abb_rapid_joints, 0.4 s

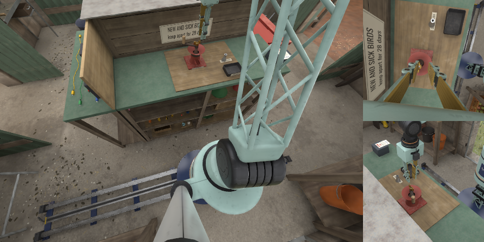R joints 10 34 97 -1 49 -99, 807 -148 234, 2 -2 -100, -100 2 -2, 34. Torso joints 157. Camera 38 195 703, 40 -11 -91, -26 -97 0
MoveAbsJ [10.5,33.6,96.7,-1.1,48.7,-98.5], vmax, fine, tool0;
g_MoveTo 33.9;
Set_torso [156.8];

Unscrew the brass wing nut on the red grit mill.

MoveAbsJ [9.1,35.9,94.8,0.3,49.2,-97.1], vmax, fine, tool0;
